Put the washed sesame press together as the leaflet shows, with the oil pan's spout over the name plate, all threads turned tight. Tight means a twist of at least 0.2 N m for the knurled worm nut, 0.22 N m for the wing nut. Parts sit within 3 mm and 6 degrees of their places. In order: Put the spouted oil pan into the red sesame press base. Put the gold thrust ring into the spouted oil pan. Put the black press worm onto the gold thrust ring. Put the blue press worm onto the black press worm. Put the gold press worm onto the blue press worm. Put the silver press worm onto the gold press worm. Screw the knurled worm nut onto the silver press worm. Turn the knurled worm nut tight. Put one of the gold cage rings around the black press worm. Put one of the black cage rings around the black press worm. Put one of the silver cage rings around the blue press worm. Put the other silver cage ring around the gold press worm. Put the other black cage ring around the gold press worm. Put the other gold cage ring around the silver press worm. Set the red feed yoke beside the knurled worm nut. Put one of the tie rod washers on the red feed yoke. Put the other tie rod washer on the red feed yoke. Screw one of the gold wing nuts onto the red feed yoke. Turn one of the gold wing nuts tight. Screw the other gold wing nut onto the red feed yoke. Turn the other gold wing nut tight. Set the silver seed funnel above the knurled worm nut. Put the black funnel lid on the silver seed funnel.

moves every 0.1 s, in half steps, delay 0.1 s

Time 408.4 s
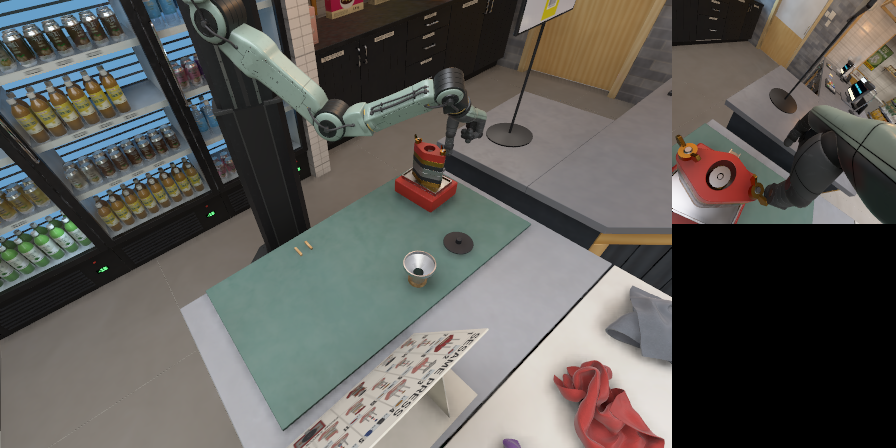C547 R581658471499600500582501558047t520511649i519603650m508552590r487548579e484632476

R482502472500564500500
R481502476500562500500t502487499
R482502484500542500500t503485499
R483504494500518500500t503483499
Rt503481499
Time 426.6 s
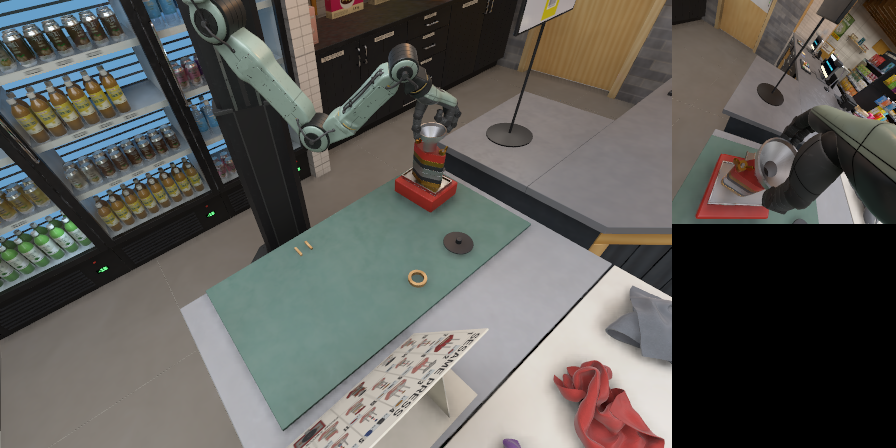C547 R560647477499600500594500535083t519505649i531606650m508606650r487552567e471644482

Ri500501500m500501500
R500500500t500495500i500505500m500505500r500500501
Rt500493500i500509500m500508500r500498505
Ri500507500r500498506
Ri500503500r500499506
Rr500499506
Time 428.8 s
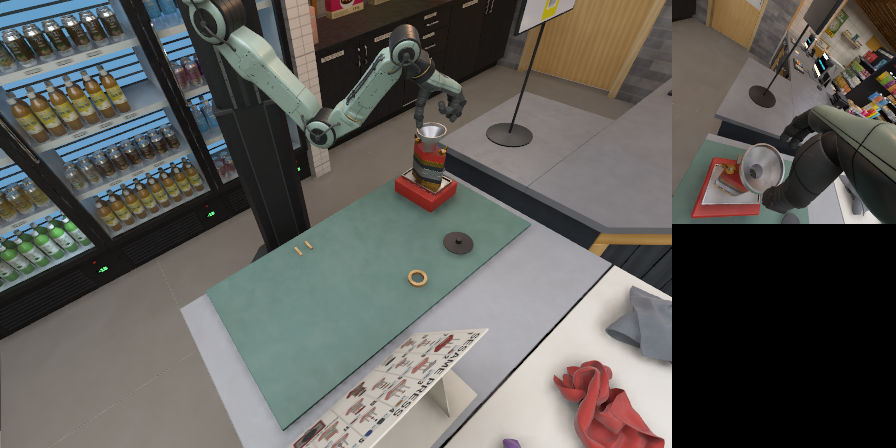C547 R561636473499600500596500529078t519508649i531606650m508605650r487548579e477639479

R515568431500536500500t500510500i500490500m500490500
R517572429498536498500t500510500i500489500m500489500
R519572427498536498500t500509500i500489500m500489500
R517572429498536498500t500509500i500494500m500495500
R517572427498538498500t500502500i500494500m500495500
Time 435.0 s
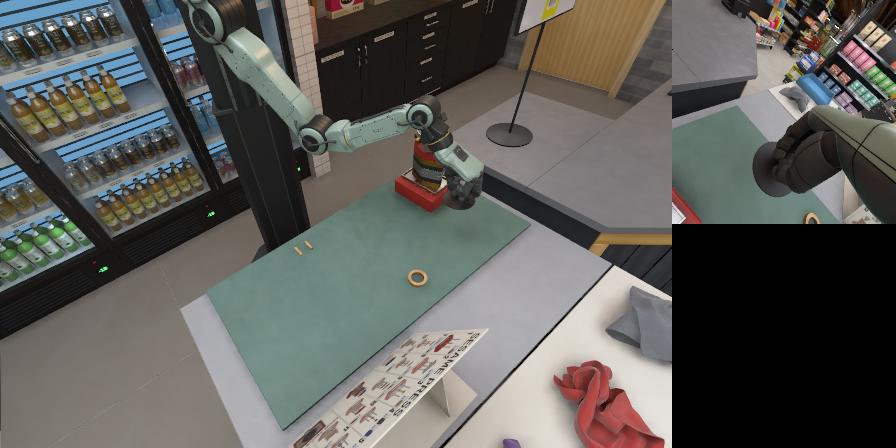C547 R573667428501600499582499442007t520540648i531566649m508567649r486552568e472642475

R488406548500486502500
R489410552500486502500
R486416558502484502500
R483428573502480502500
R481446583502478502500
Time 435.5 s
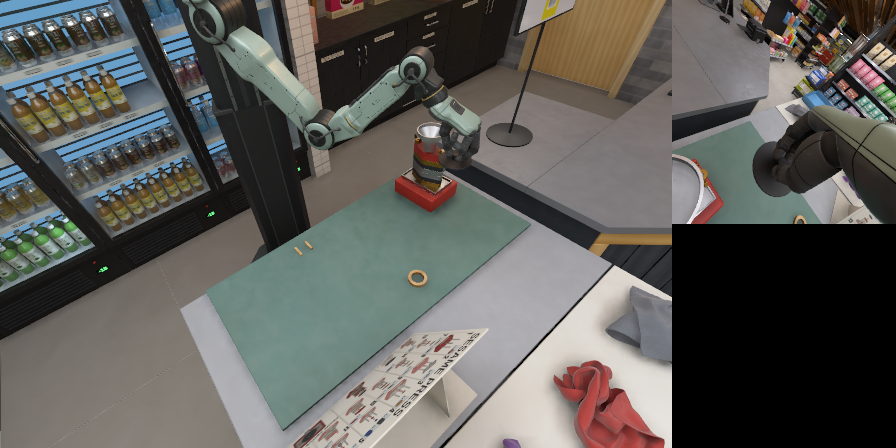C547 R569642443501600499588499453007t520540648i531566649m508567649r486552568e477639477

R478466594500476502500
R475486598500474502500
R476502596502474502500
R479510587502476502500
R484512565502482502500
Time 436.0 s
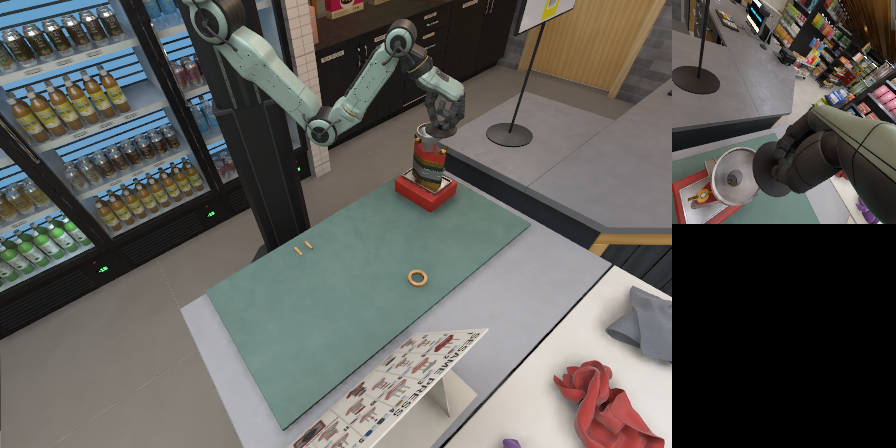C547 R563634468501600499597499474007t520540648i531566649m508567649r486552568e476641485

R489508542502488502500
R494504519
hold
hold
hold
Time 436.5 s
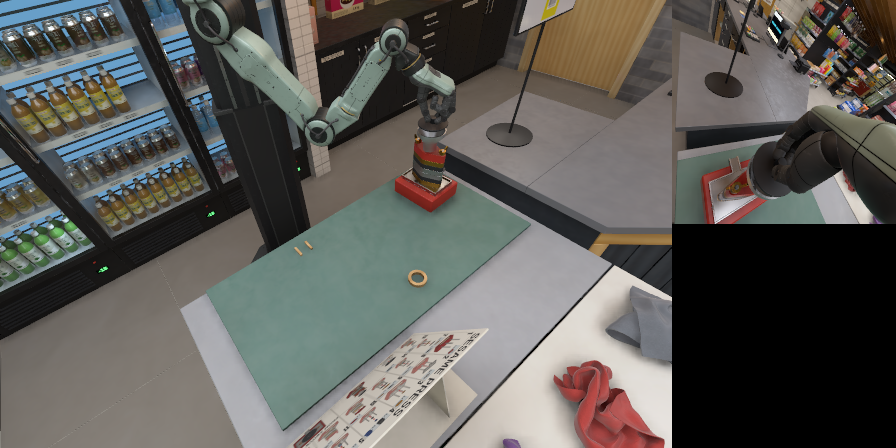C547 R560636478500600500599500484007t520540648i531566649m508567649r486552568e474644489

hold
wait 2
R500502500
R500504500
R498506500
R498508498
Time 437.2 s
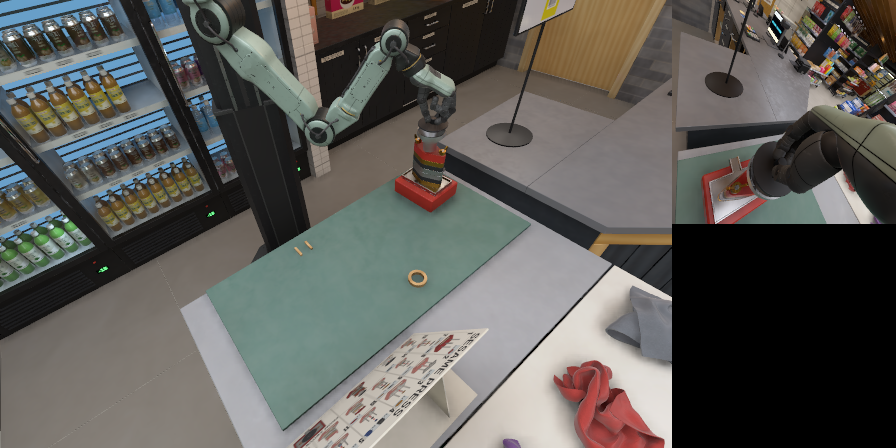C547 R560637478500600500599500484007t520540648i531566649m508567649r486552568e474644489

R498508498498500498500
R500510498
R500510500
R498510500
R498508500
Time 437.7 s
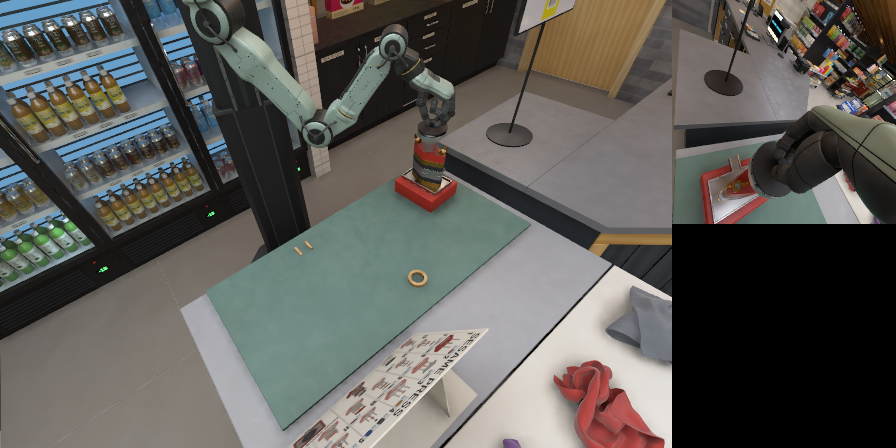C547 R560639477500600499599500484007t520540648i531566649m508567649r486552568e472645489

R500506500
R500504500
hold
hold
hold
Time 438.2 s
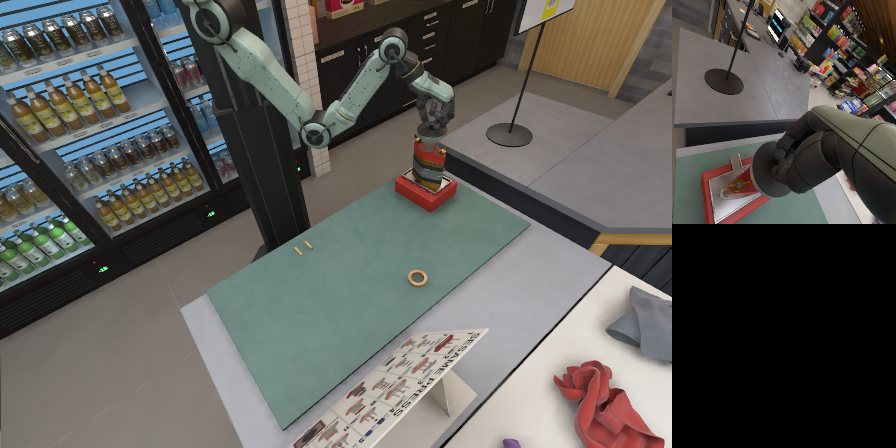C547 R560641477500600499599499484007t520540648i531566649m508567649r486552568e471646489

Rt500507498i499497499m500496498
Rt500501500i500499500m500499500
Rt500499500i500501500m500501500
hold
Rt500499500i500501500m500501500
Ri500501500m500501500
Rt500495500i500506500m500506500r500500501
Rt500492500i500513500m500513500r500498505
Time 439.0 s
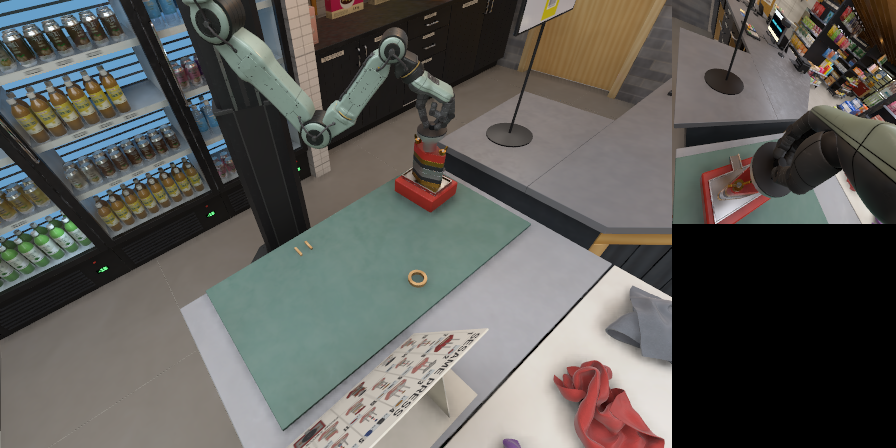C547 R560641477500600499599499484012t520538649i532568649m508569650r486552568e471646489

Rm500510500r500499506
Rt500497500i499507501r500499506
Rt500501500r501499506
Rt500501500r501498505
R500494500
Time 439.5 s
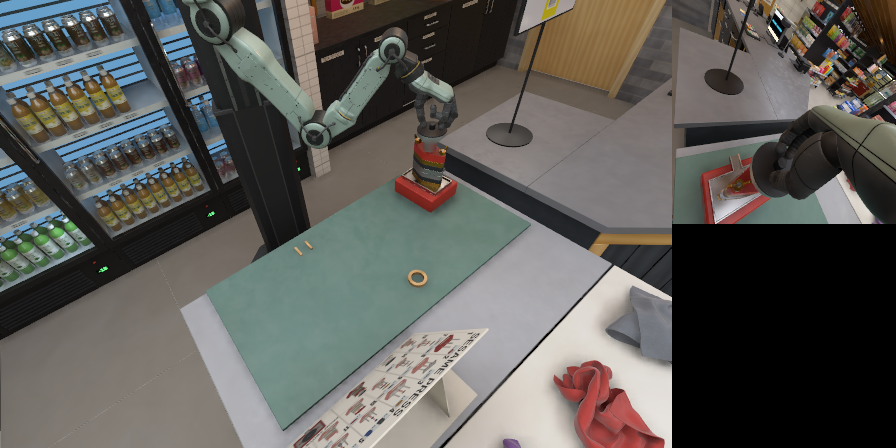C547 R560641477500600499599499484031t520531649i531581650m508581650r486550576e471646489

R500482498r500499502
R496470486
R488460467
R478460444
R474468425
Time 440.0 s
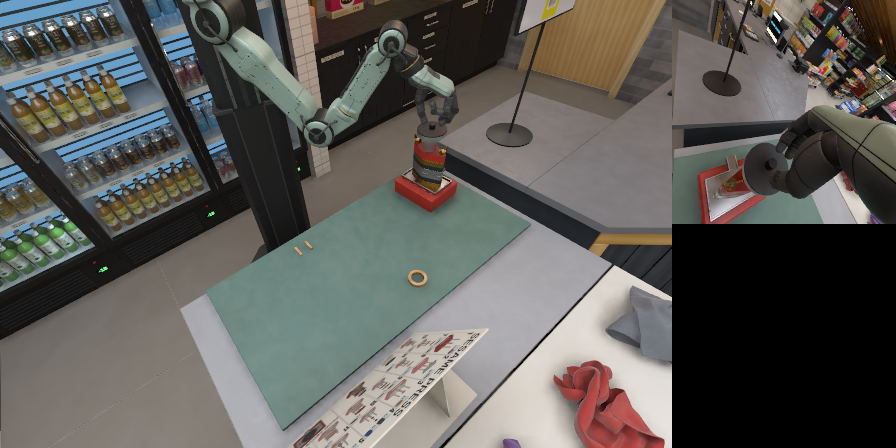C547 R559635474501600499599499484031t520531649i530581650m508581650r487548580e474643487

R471478419
R472482423
R478484438
R485490460
R493496479
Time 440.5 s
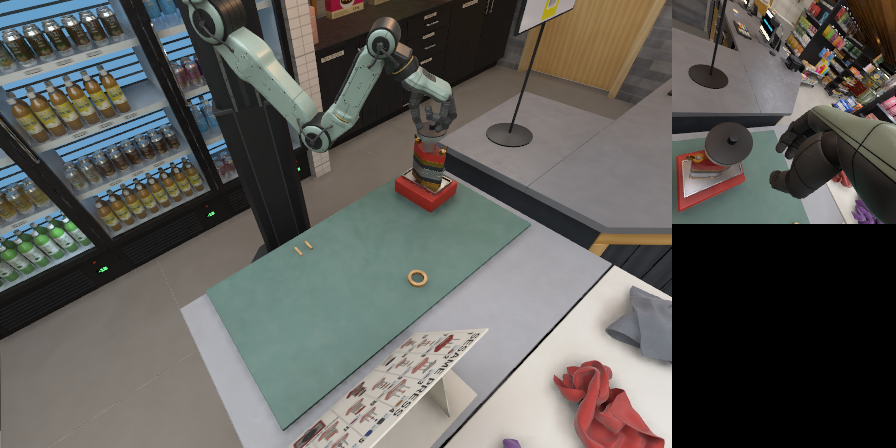C547 R552628454501600499599499484031t520531649i530581650m508581650r487548580e474640475

hold
R500498498
hold
hold
hold
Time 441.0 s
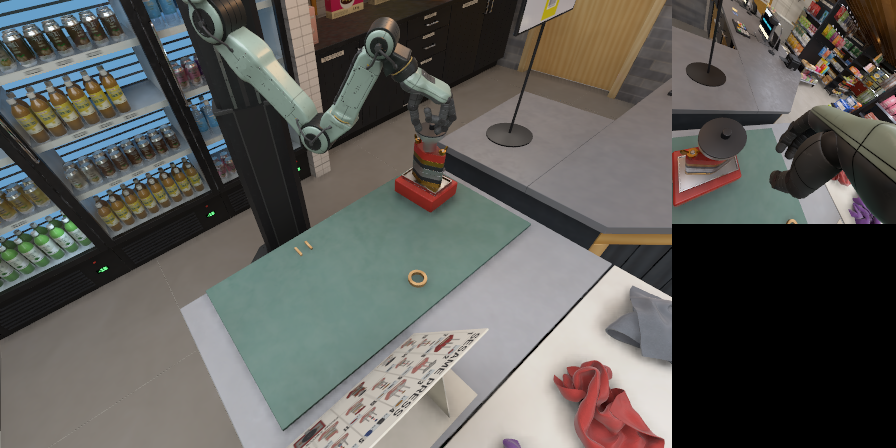C547 R551628451500600499599500484031t520531649i530581650m508581650r487548580e474640473

hold
hold
hold
hold
hold
